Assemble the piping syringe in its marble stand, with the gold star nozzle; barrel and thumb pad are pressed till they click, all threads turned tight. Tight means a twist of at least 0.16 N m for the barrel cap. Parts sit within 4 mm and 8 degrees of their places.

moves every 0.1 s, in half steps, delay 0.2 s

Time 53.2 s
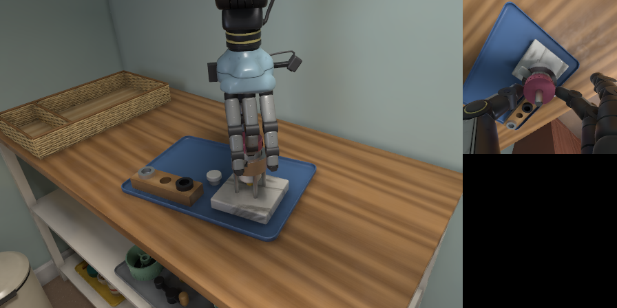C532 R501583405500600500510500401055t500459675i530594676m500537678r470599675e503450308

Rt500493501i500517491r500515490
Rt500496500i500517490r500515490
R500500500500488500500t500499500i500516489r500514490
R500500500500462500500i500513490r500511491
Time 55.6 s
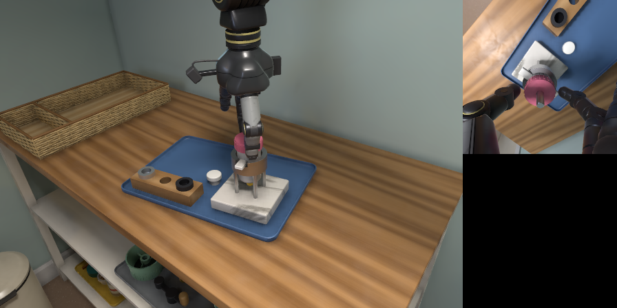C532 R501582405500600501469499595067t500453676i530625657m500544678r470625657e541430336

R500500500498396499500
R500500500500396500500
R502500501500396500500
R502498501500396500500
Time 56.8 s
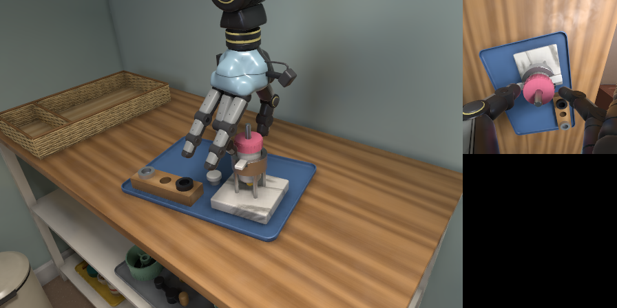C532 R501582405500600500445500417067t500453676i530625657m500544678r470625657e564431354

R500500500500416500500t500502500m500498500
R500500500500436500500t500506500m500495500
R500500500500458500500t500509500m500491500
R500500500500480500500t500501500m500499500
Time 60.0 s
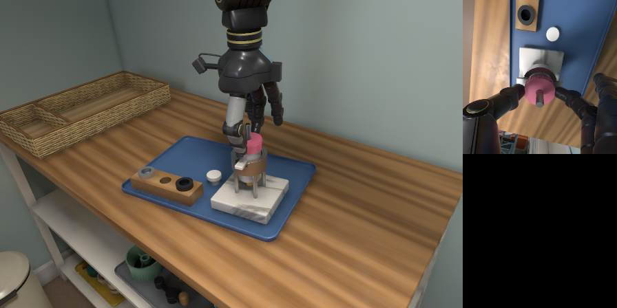C532 R501583405500600500558500581049t500462675i530599675m500535677r470596676e531432329

R499502497500604500500
R499504497500602500500
R499504497500602500500
R499504497500600500500
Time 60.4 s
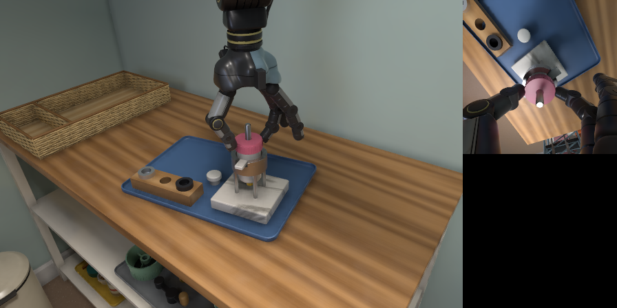C532 R501583405500600500598500520049t500463675i530599675m500535677r470596676e523436322

R499504497498596499500
R499504497498588499500
R499504497500576500500
R499502497500564500500
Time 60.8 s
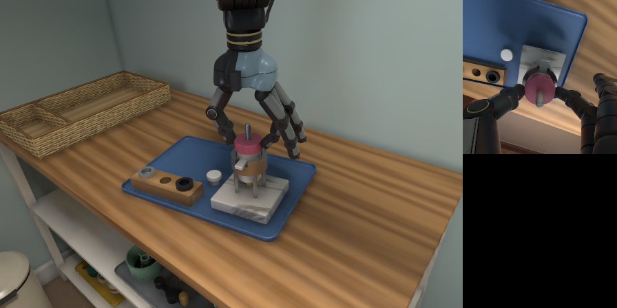C532 R501583405500600500589500454049t500463675i530599675m500535677r470596676e515441317

R499504497500554500500
R500504500500546500500e476520485
R501504498500536500500
R501504498500526500500
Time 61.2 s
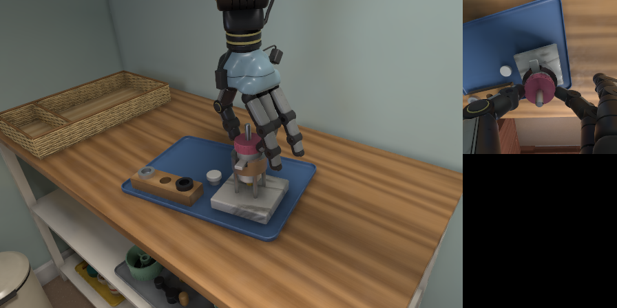C532 R501583405500600500563500423048t500463675i530599675m500534677r470596676e510444313

R501504498500514500500
R501504498498506499500
hold
hold
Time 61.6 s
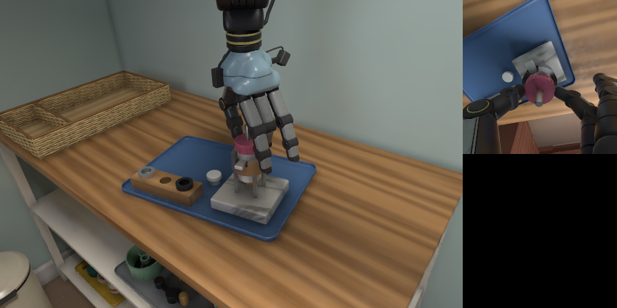C532 R501583405500600500554500416048t500463675i530599675m500534677r470596676e508445312

R501504498500506500500
R501504498500510500500
R501504498500512500500
R501504498500512500500
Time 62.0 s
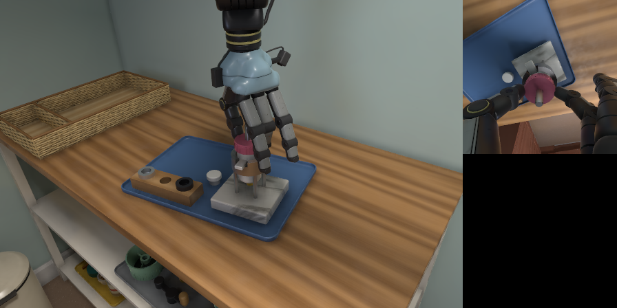C532 R501583405500600500551500414048t500463675i530599675m500534677r470596676e508446311

hold
R501504498498506499500
hold
hold
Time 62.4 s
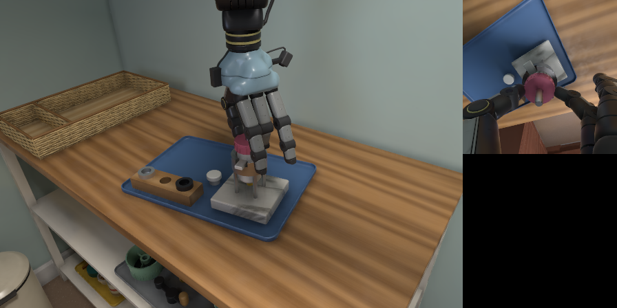C532 R501583405500600501547500412048t500463675i530599675m500534677r470596676e507446311

R503504499500506500500
R502504501500510500500
R502504501500514500500
R503504499500514500500
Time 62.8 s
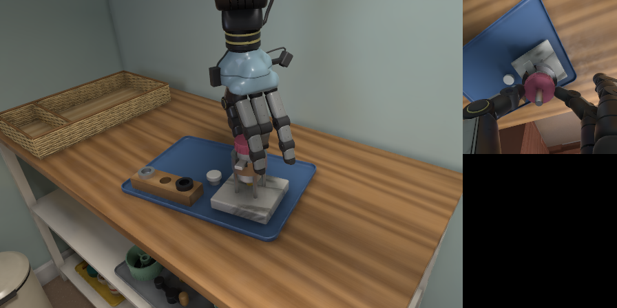C532 R501583405500600500544500410048t500463675i530599675m500534677r470596676e507446311

hold
hold
R506504502498502499500
hold
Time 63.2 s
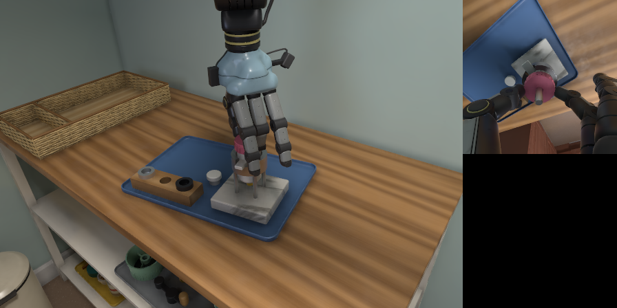C532 R500583405500600501539501408048t500463675i530599675m500534677r470596676e506447310

hold
R506500500t500507499i500499500m500489498
R506498500t500499500i500501500m500499500
Ri500501500m500501500
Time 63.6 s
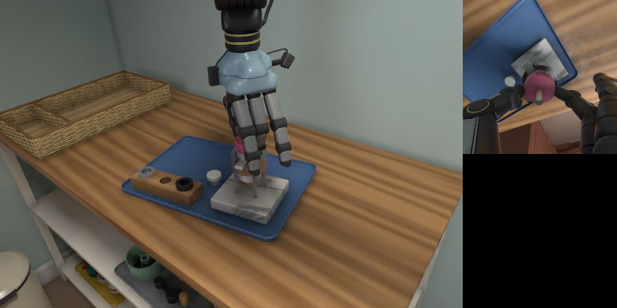C532 R500583405500600500538500408049t500463675i530598675m500534677r470596676e506447310

R504496502500498500500
R502472501500490500500t500500499i500499500m500500499
R502444501500476500500t500502500i500525482m500497500r500529481
R497422503500448500500t500507499i500521486m500489498r500524485
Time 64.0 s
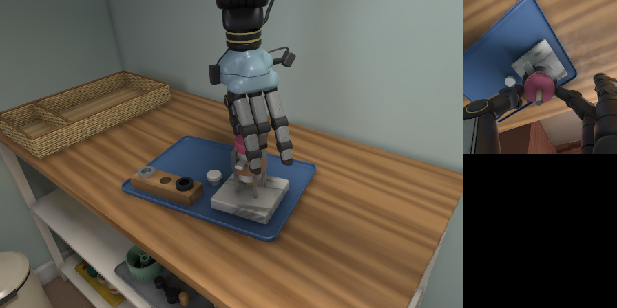C532 R501581405500600500540500408052t500461675i530599675m500536677r470596676e508445310

R489420511501422498500t500513498i500508494m500481496r500510494
R472442525501410498500t500500501i500508493m500503501r500509493
R459474535499408497500t500496501
R455506540498408499500
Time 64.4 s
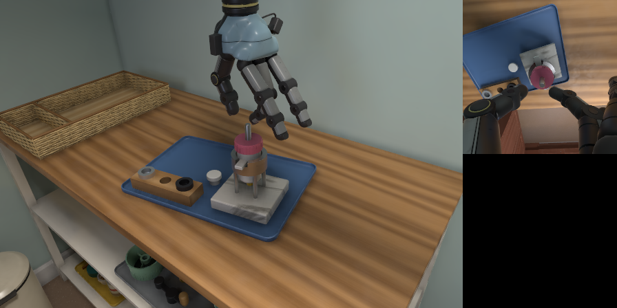C532 R498566407500600501578501437032t500469675i530617663m500524675r470618663e517436310

R457526541500408500500m500504501
R461538536499410502500e499524554
R463542532499410502500
R467548527499410502500
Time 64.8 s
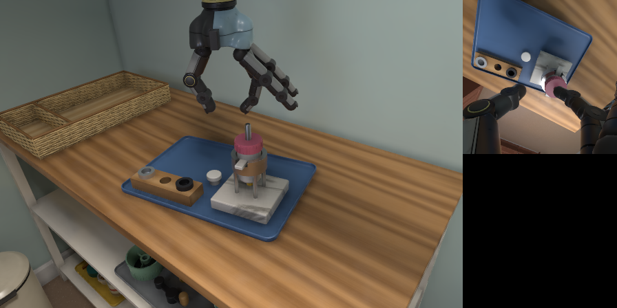C532 R490570415501600500600499498048t500463676i530624657m500535678r470624657e518440321

R472550525501410503500
R475556522501410503500
R476560520502408501500
R480566516502410501500
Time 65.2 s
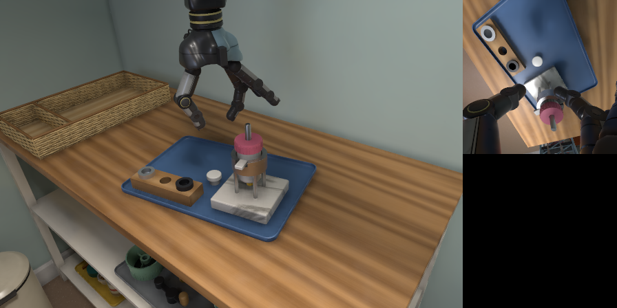C532 R484580421501600499581500559049t500463676i530624657m500535678r470625657e518445333

R486572512501410503500
R492582508501412503500
R496588505499418502500
R497582501500446500500
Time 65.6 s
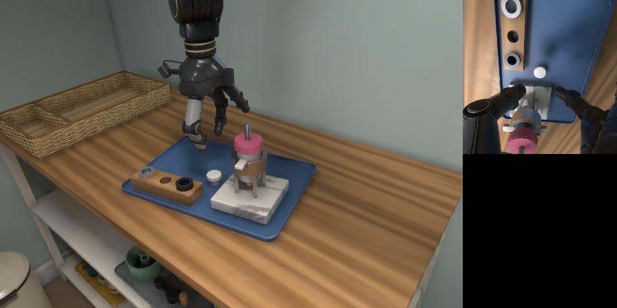C532 R480594424500600500529500596049t500463676i530624657m500535678r470625657e520452344

R500568500
R501538498
R501514498
R500500500501500503500
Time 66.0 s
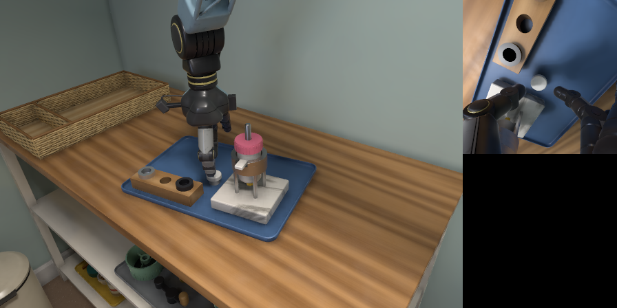C532 R480608424501600500505500600049t500463676i530624657m500535678r470625657e519459350

hold
hold
hold
R503510499
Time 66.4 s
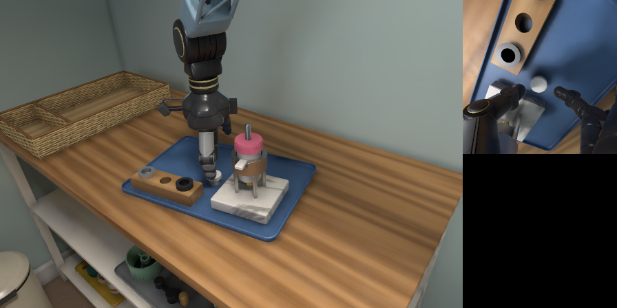C532 R480608424500600500505500600049t500463676i530624657m500535678r470625657e519458350

R507520499
R506530500
R504532502t500501500m500498500
R500528500t500505500m500494500
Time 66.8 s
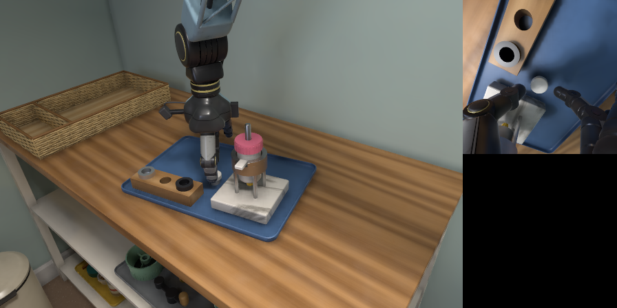C532 R481611424500600500505500600049t500463676i530624657m500535678r470625657e519460352

R500518500t500508500m500491500
Rt500510500m500494500
Rt500504500m500494500
Rt500504500m500495500
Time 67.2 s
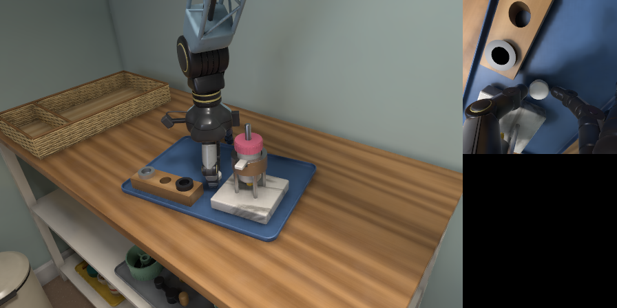C532 R481616424500600500505500600034t500470676i530624657m500528678r470625657e518463353

Rt500505499i500499501m500490497r500499501
Rt500517494i500495505m500474489r500495504
Rt500526489i500493506m500461480r500493506
Rt500525490i500493506m500465483r500492506
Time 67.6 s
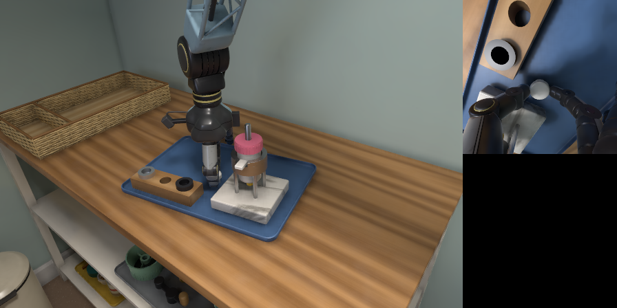C532 R481616424500600500505500600029t500472676i530623658m500524678r470623658e518463353

R500486500i500492506m500465484r500492506
R500460500i500492506m500464483r500492506
R503430497t500525490i500492506m500463483r500492505
R508408492i500492505r500492505
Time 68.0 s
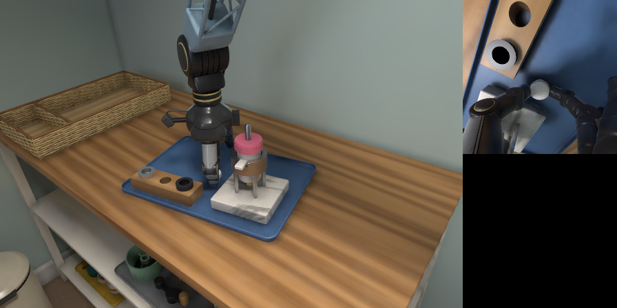C532 R481613424500600500505500600027t500473675i530614666m500524677r470613666e519461352

R514398488i500493505m500463482r500492505
R520396483i500495503r500492505
R528400475m500463483r500492505
R534404466i500500499r500494503
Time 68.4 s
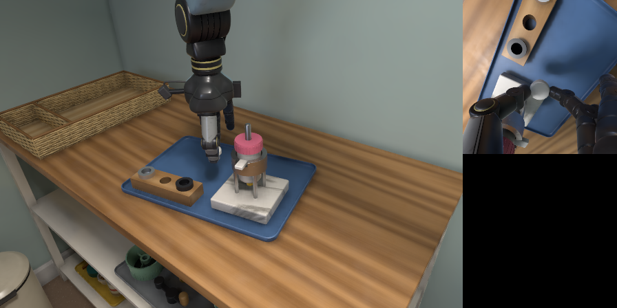C532 R483593422499600501505499600027t500473675i530605672m500524677r470603672e525447345

R540408462i500499500r500497501
R546412458i500496502
R550418454i500494503r500498501
R551422452e549440440
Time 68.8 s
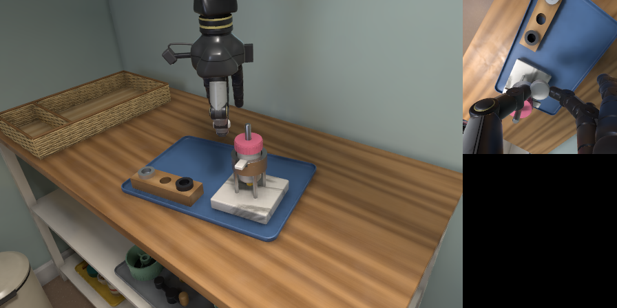C532 R491574414499600501505499600027t500473675i530603673m500524677r470597675e535433334

R544450458
R531496472i500496501r500498500
R516526487
R506522496
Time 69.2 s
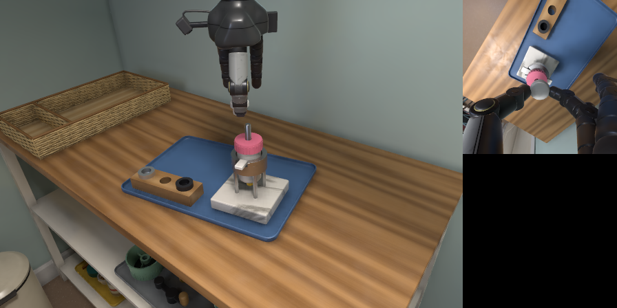C532 R499563406499600501505499600027t500473675i530598675m500524677r470596676e542424326

hold
R501498498
hold
hold
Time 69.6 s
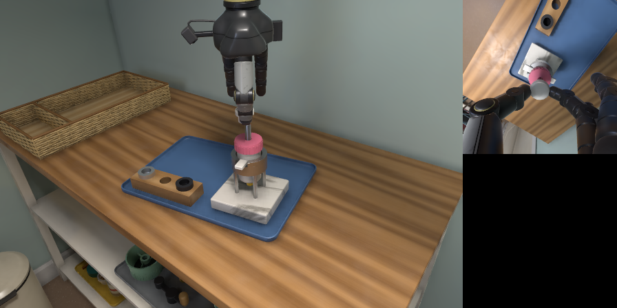C532 R501567405500600500505500600027t500473675i530595676m500524677r470594676e542424326

hold
R504502500
R508504501
R508506501
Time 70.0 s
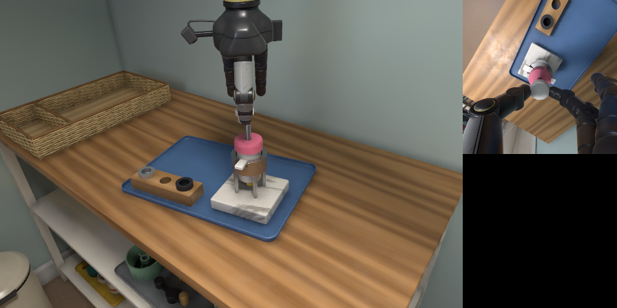C532 R501567405500600500505500600027t500473675i530595676m500524677r470594676e542424326

R504504500
R501508498
R500512500
R500514500
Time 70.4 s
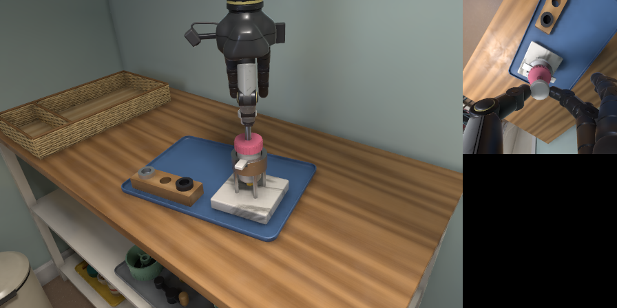C532 R502568405500600500505500600027t500473675i530595676m500524677r470594676e542424327

R500514500
R500516500
R502518501
R502520501
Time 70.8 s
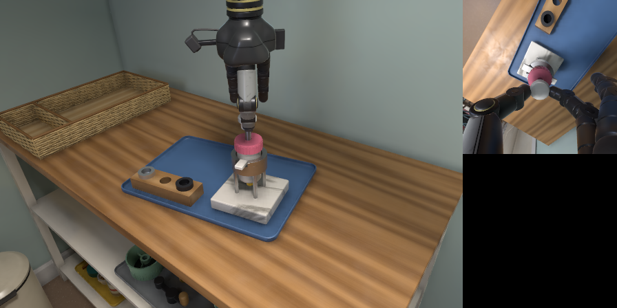C532 R502571405500600500505500600027t500473675i530595676m500524677r470594676e541426328

R500524500
R500528500
R500530500t500525490m500461481
Rt500526490m500459480
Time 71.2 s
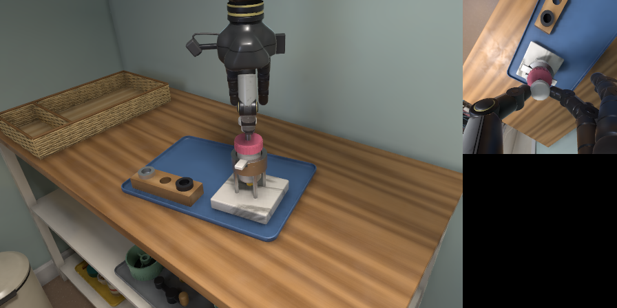C532 R502572405499600500505500600027t500474674i530595676m500525677r470594676e540426329

Rt500527488m500456478
Rt500531486m500452474
Rt500532486m500451473
Rm500450473
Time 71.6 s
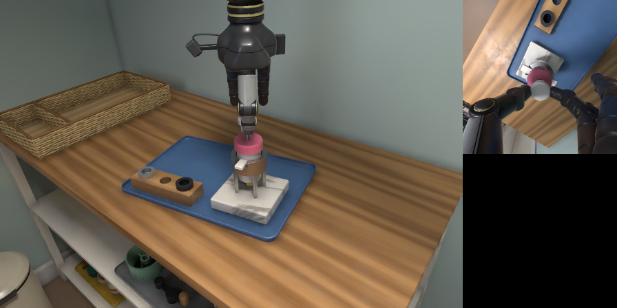C532 R502573405499600500505500600027t500475674i530595676m500525676r470594676e540426329

R500524500
R500518500
R500510500t500517494m500472489
R500502500t500501500m500499500
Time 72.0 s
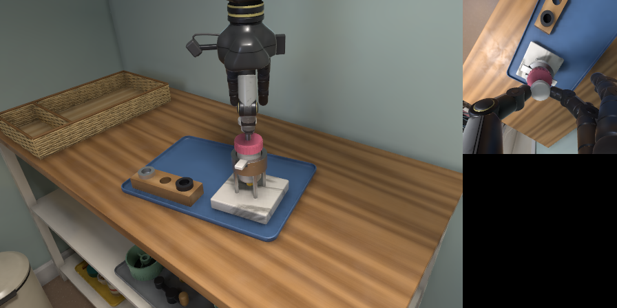C532 R502572405499600500505500600027t500475674i530595676m500525676r470594676e541426329

R500500500t500499500m500500501
Rm500499500
Rm500499500
Rt500499500i500502499m500500499r500502499
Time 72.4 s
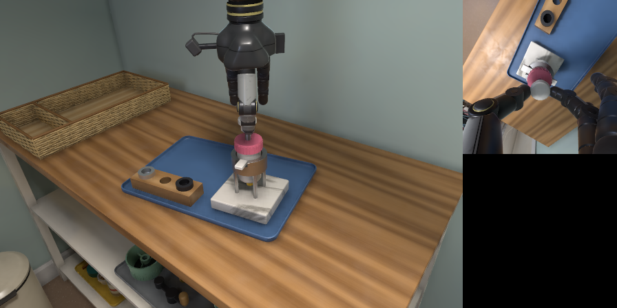C532 R502572405500600500505500600031t500472674i530595676m500527678r470594676e541426328

R502484501t500495500i500504498m500505500r500504498
R502456501t500489501i500516492m500510500r500516491
R504428495t500490501i500520489r500520489
R513414484t500494501i500516490m500505501r500516490
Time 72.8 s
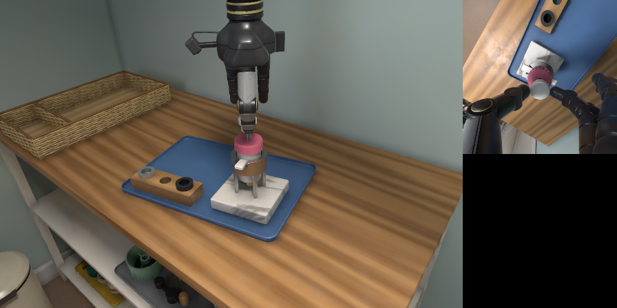C532 R502569405500600500505500600040t500468675i530601673m500532677r470600673e542424327

R522420473i500514490r500514490
R530438465i500510492
R526462470r500507495
R513484484i500502498r500504497
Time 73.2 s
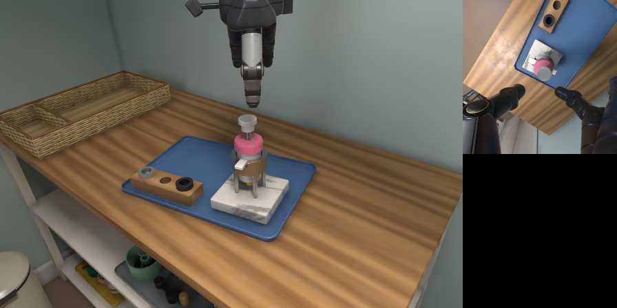C532 R506553401499600501505499600051t500462675i530623659m500537678r470620660e551416318

Ri500504496
Rr500501499
R500502500
hold
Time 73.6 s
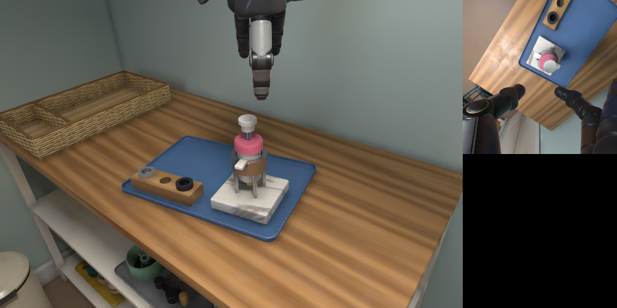C532 R507551399500600500505500600051t500462675i530622660m500537678r470624657e554415316

hold
hold
hold
hold
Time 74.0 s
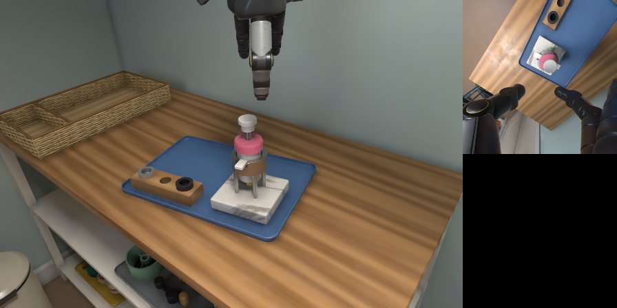C532 R507551399500600500505500600051t500462675i530622660m500537678r470625657e554415316

hold
hold
hold
hold
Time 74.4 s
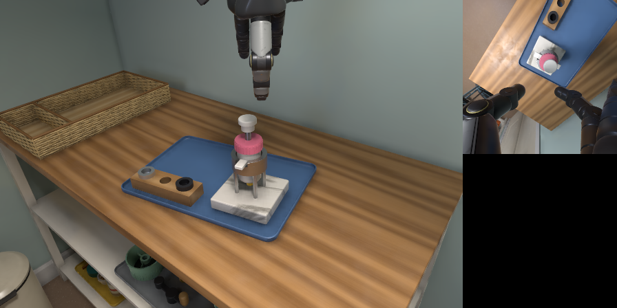C532 R507551399500600500505500600051t500462675i530622660m500537678r470625657e554415316

hold
hold
hold
hold
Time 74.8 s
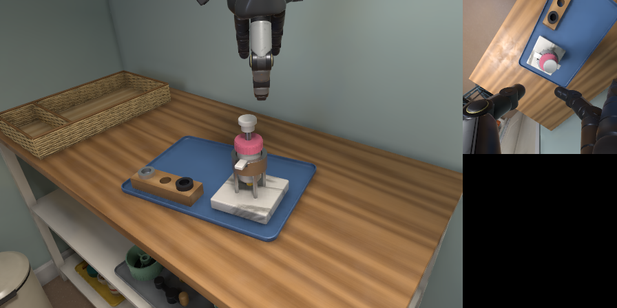C532 R507551399500600500505500600051t500462675i530622660m500537678r470625657e554415316

hold
hold
hold
hold
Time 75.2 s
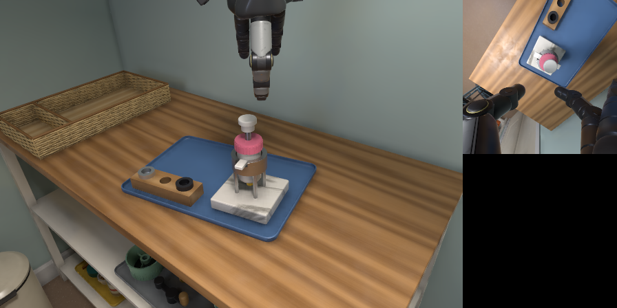C532 R507551399500600500505500600051t500462675i530622660m500537678r470625657e554415316

done
